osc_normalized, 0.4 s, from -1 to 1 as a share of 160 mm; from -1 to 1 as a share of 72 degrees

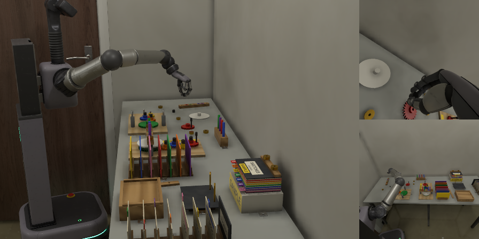R 595 -302 142, 0 -1 -100, 74 -67 1, 8, tips 14 28 105, 20 48 105, 5 49 105, -8 36 48. Base. Camera -186 -2178 655, 36 88 -30, 93 -38 -1

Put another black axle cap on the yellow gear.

[-0.475, 0.304, -0.180, 0.001, 0.003, -0.130, 1.00, 0.000, 0.000, 0.000, -0.006, -0.003, -0.005, 0.000, 0.000, 0.000, 0.000, 0.000, -0.006, 0.000, 0.000, 0.000]
